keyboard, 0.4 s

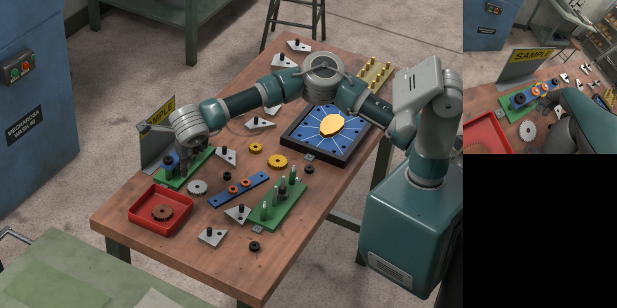R -72 1228 1407, 0 100 -1, 2 1 100, 58, tips 15 10 125, 24 84 125, 7 84 126, -10 41 65, -21 39 59. Base. Camera 1347, 2 65 76, 100 -3 0

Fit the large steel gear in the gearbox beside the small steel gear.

> d19 f34 w22 e34
